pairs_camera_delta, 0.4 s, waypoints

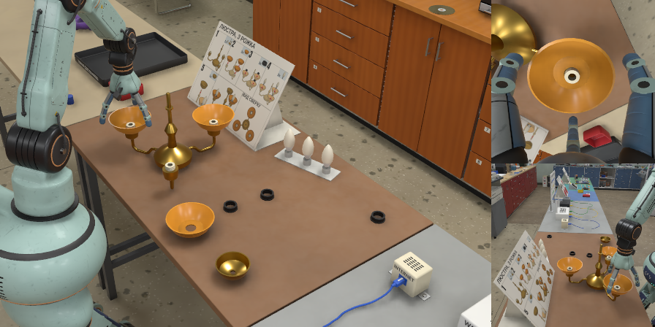R -362 -152 1952, 0 81 58, -81 -34 47, 142, tips 0 -82 146, 71 41 147, -71 41 147. Base. Camera 1150, 0 -81 -58

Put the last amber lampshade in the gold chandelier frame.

position x=+13 y=-41 z=-60 rotation rx=+0.2 ry=+0.9 rz=+0.5 thumb thumb_x=+0 thumb_y=+0 thumb_z=+0 index index_x=+0 index_y=+0 index_z=+0 middle middle_x=+0 middle_y=+0 middle_z=+0
